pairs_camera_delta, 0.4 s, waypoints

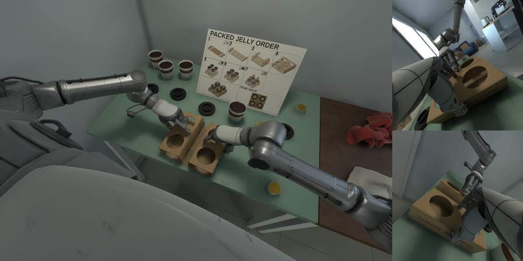R 76 65 685, -21 43 88, -87 -50 4, 48, tips 11 6 134, 16 95 136, 7 47 80, -11 44 71. L -68 2 724, 41 66 63, -79 -9 60, 54, tips 11 -1 133, 16 -95 135, 7 -47 80, -11 -44 71. Base. Head 28 57. Camera 667, 0 -54 -84

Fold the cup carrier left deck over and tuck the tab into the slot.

R: position x=+0 y=+4 z=+6 rotation rx=-0.8 ry=+1.2 rz=-0.7 thumb thumb_x=+0 thumb_y=+1 thumb_z=+0 index index_x=+0 index_y=+1 index_z=+0 middle middle_x=+0 middle_y=+0 middle_z=+0 ring ring_x=+0 ring_y=+0 ring_z=+0 | L: position x=+3 y=+2 z=+0 rotation rx=+2.1 ry=-3.3 rz=+2.1 grip=-31 thumb thumb_x=+1 thumb_y=-23 thumb_z=+0 index index_x=+1 index_y=+18 index_z=-1 middle middle_x=+0 middle_y=+0 middle_z=-5 ring ring_x=+0 ring_y=+0 ring_z=-5 | base forward=+0 left=+0 turn_left=+0.0
